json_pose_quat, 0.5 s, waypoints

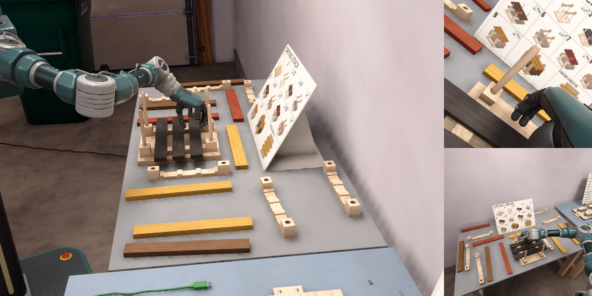R 572 -273 76, 1 -2 -100, 94 -35 1, 43, tips 14 17 125, 24 75 125, 6 75 126, -10 43 56, -22 41 51. Base. Camera -36 -1748 796, 39 80 -46, 89 -45 -5
{"arm": {"position": [0.572, -0.273, 0.076], "rotation": [0.009, 0.823, 0.568, -0.002], "gripper": 0.043, "thumb": [0.014, 0.017, 0.125], "index": [0.024, 0.075, 0.125], "middle": [0.006, 0.075, 0.126], "ring": [-0.010, 0.043, 0.056], "little": [-0.022, 0.041, 0.051]}, "base": [0.000, 0.000, 0.000]}

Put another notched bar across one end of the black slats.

{"arm": {"position": [0.555, -0.182, 0.107], "rotation": [0.005, 0.706, 0.708, -0.003], "gripper": 0.041, "thumb": [0.015, 0.018, 0.125], "ring": [-0.010, 0.041, 0.064], "little": [-0.022, 0.040, 0.058]}}
